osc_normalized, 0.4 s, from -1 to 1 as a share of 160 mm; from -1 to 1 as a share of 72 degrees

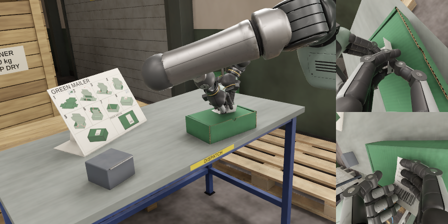R 587 2 111, 6 64 -76, -7 -76 -64, 37, tips 0 -29 145, 23 25 146, 0 25 146, -23 26 146. L 525 9 113, 22 -68 -70, -60 47 -64, 0, tips 0 3 143, 23 7 140, 0 -9 147, -23 -4 146. Base. Camera -347 906 541, 78 -54 -33, -59 -80 -8

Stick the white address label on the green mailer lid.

[0.002, -0.004, -0.012, 0.000, 0.000, 0.000, 0.35, 0.000, 0.000, 0.000, 0.000, 0.016, 0.004, 0.000, 0.008, 0.002, 0.000, 0.006, 0.005, 0.001, -0.002, 0.000, 0.000, 0.000, 0.000, 1.00, 0.000, 0.091, 0.042, 0.000, -0.010, 0.000, 0.000, -0.168, 0.097, 0.000, -0.046, 0.019, 0.000, 0.000, 0.000]
